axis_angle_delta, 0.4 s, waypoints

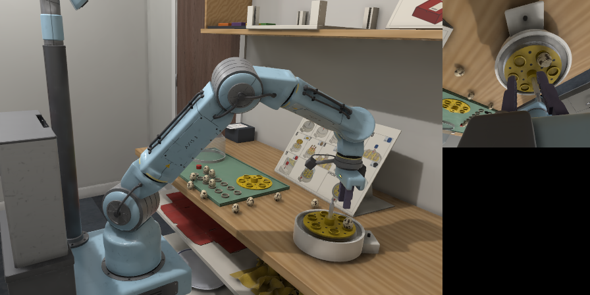R 537 -273 124, 0 0 -100, -56 -83 0, 32. Base. Camera -207 -810 514, 53 80 -30, 84 -54 4

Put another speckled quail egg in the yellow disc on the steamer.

position: 5.8 9.5 -3.7; rotation: 0.01 0.01 -1.00 26.4
base: 0.0 0.0 0.0
